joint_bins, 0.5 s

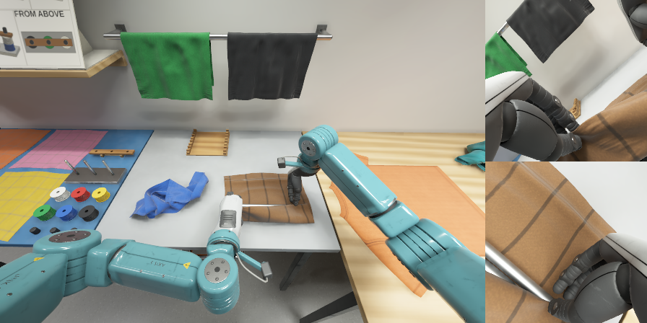R joints 55 21 -40 87 39 -105 38, 512 -163 788, -53 1 -85, 85 -1 -53, 8, tips 15 37 124, 21 58 125, 4 60 125. L joints 56 20 -95 122 -30 -102 88, 457 21 831, 58 -1 -81, -81 1 -58, 0, tips 14 -41 124, 21 -54 125, 4 -54 124. Torso joints 234. Base. Head 0 45. Camera 180 0 1290, 71 0 -71, 0 -100 0

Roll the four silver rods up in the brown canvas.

115 138 127 157 115 140 137 63 128 124 128 128 132 128 128 131 128 128 128 128 128 128 128 128 0 128 128 128 128 128 128 128 128 128 128 128 128 128 128 128
